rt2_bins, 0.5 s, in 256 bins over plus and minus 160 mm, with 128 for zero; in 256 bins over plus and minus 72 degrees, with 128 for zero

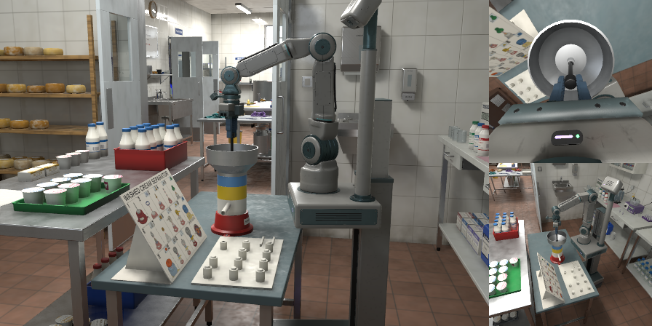R 398 -15 382, 0 0 -100, -52 -86 0, 22. Base. Camera 325 1827 609, 1 -98 -18, -100 -1 0

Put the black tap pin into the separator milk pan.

0 128 128 107 128 128 128 226 128 128 128
